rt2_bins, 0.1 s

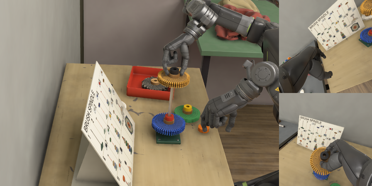R 489 70 269, 0 50 -87, 100 0 0, 20, tips 15 23 124, 15 72 125, 6 45 63, -10 42 56, -22 42 51. L 394 365 242, 0 -1 -100, -100 0 0, 36, tips 15 -12 124, 15 -81 125, 6 -44 74, -10 -40 66, -22 -39 59. Base. Camera 724 1479 1027, -7 -85 -51, -100 5 6

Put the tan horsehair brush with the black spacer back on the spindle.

0 128 128 126 128 128 128 242 128 128 128 128 128 128 128 128 128 128 128 128 128 128 128 128 128 128 128 128 128 161 128 128 128 128 128 128 128 128 128 128 128 128 128 128 128 128 128 128
